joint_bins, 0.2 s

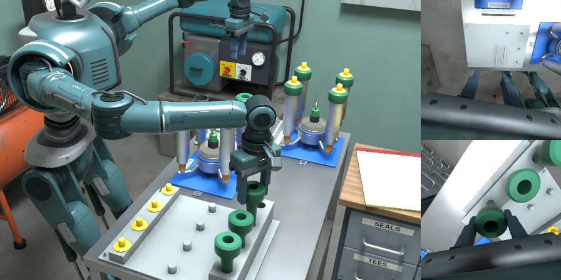R joints 93 38 -92 54 -88 91 -118, 600 -339 149, 0 0 -100, -71 -70 0, 54. L joints 112 50 -94 92 105 -101 19, 479 271 272, 1 -1 -100, -40 -92 0, 42. Torso joints 448. Base. Camera 650 -1209 783, -15 86 -49, 98 18 2

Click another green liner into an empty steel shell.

147 125 122 123 137 141 126 103 128 128 128 128 128 128 128 98 128 128 128 128
